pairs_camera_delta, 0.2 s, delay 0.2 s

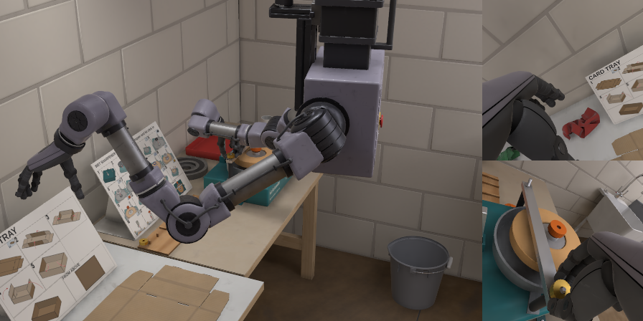R -40 -23 2423, 1 90 43, 90 -19 38, 22, tips 15 27 124, 22 64 125, 5 65 125, -12 43 56, -28 40 51. L -412 69 1440, 1 90 43, 97 9 -22, 96, tips 15 12 123, 26 -105 124, 5 -106 125, -16 -106 122, -40 -102 103. Base. Camera 1202, -1 -90 -43

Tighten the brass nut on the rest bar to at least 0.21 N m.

R: position x=-2 y=+2 z=-2 rotation rx=-0.8 ry=-32.6 rz=-15.6 grip=+2 thumb thumb_x=-1 thumb_y=-1 thumb_z=+0 index index_x=+0 index_y=+1 index_z=+0 middle middle_x=+0 middle_y=+1 middle_z=+0 ring ring_x=+0 ring_y=+0 ring_z=+0 little little_x=+0 little_y=+0 little_z=+0 | L: position x=+0 y=+0 z=-1 thumb thumb_x=+0 thumb_y=+0 thumb_z=+0 | base forward=+0 left=+0 turn_left=+0.0
